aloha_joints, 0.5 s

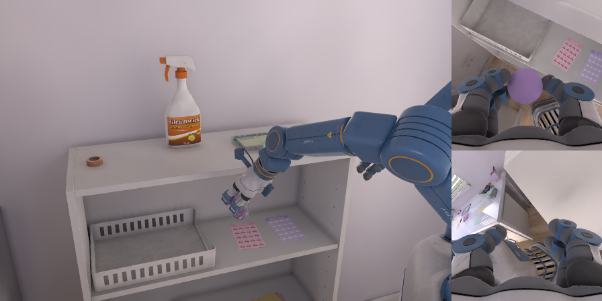R joints 5 -6 -35 141 51 58 -9, 311 -209 991, 44 76 -47, 52 -65 -56, 57, tips 0 -40 116, 15 39 118, -15 39 118. L joints 24 28 41 101 -59 37 120, 585 145 997, 55 -14 -82, -25 -97 0, 40, tips 0 31 116, 15 -31 117, -15 -31 117. Torso joints 86. Camera 223 965 1482, 41 -83 -37, -90 -44 0
[0.422, 0.497, 0.717, 1.764, -1.029, 0.644, 2.102, 0.35, 0.000, 0.031, 0.116, 0.015, -0.031, 0.117, -0.015, -0.031, 0.117, 0.082, -0.104, -0.607, 2.458, 0.896, 1.014, -0.165, 0.50, 0.000, -0.040, 0.116, 0.015, 0.039, 0.118, -0.015, 0.039, 0.118, 0.086]

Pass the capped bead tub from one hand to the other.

[0.530, 0.660, 0.659, 1.704, -1.168, 0.279, 1.939, 0.22, 0.000, 0.027, 0.114, 0.015, -0.028, 0.116, -0.014, -0.026, 0.116, 0.082, -0.104, -0.607, 2.459, 0.896, 1.014, -0.166, 0.50, 0.000, -0.040, 0.116, 0.015, 0.039, 0.118, -0.015, 0.039, 0.118, 0.086]
